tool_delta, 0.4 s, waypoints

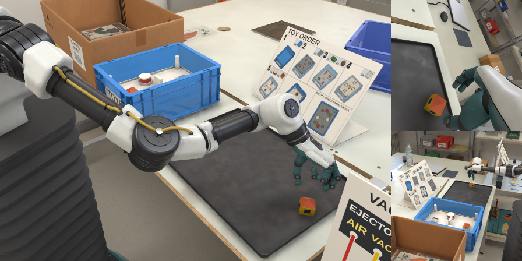R 294 645 673, -4 99 -16, 98 0 -22, 52, tips 15 13 125, 24 80 126, 6 81 125, -10 40 66, -22 39 60. Base. Camera 746, 0 58 82, 100 1 0

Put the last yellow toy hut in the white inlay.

R505501567500499502501t500500500i500499500m500501500r500500500l500500499 B500500500
